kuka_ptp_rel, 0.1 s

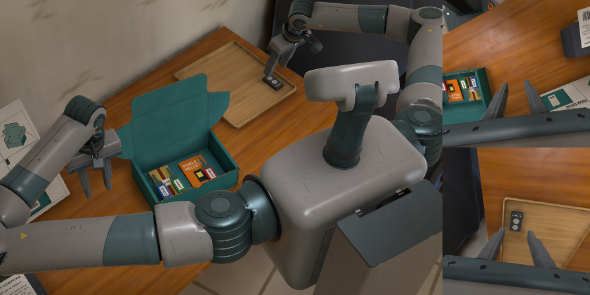R joints 82 50 -94 95 -105 68 -144, 692 -325 79, 25 5 -97, -20 98 0, 56. L joints 79 71 -74 131 90 -96 60, 441 362 183, 0 0 -100, 0 100 0, 40. Torso joints 696. Base. Camera -455 596 1420, 54 -35 -77, -49 -87 5

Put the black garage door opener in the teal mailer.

R: PTP_REL {A1 -1.05, A2 -0.27, A3 -0.20, A4 -0.59, A5 -0.71, A6 -1.00, A7 0.00}
R: GRIP(50.8)
